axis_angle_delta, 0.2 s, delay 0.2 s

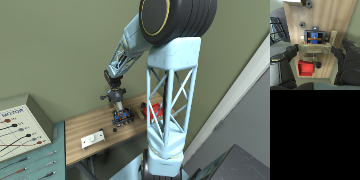R 517 -68 1007, 0 1 -100, 98 -19 0, 98, tips 0 -62 176, 30 95 176, 0 59 178, -30 96 176. Camera 8 154 1648, 61 -44 -66, -59 -81 0

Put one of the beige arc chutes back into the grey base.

position: 0.0 -0.1 -6.0; rotation: -0.85 -0.53 -0.05 0.5; gripper: 8.3; thumb: 0.0 4.5 -0.8; index: 0.0 0.0 0.0; middle: 0.0 -6.5 -2.0; ring: 0.0 -0.2 0.1
